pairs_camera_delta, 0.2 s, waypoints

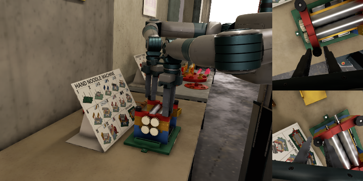R 72 29 1112, -5 96 27, 53 26 -81, 36. L 130 88 912, -5 96 27, 52 -21 83, 36. Base. Camera 483, 5 -96 -27

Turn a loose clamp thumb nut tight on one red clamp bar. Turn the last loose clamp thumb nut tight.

R: position x=+0 y=-1 z=+1 rotation rx=+2.5 ry=-55.7 rz=-15.8 | L: position x=+1 y=+1 z=+0 rotation rx=+2.7 ry=-55.5 rz=-15.7 | base forward=+0 left=+0 turn_left=+0.0
